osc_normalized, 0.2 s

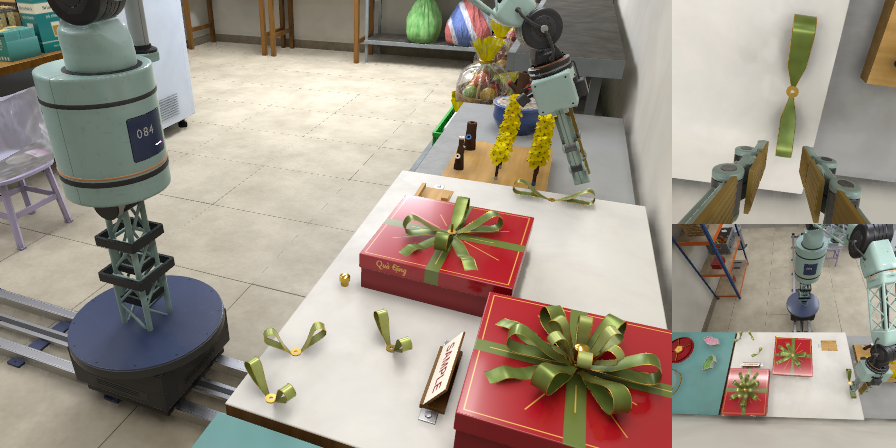R 1203 211 88, 42 0 -91, 1 100 0, 40. Base. Camera 1130 -1101 600, -33 81 -48, 93 38 -1

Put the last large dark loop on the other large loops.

[0.048, -0.001, -0.117, 0.000, 0.000, 0.000, 0.60, 0.000, 0.000, 0.000]
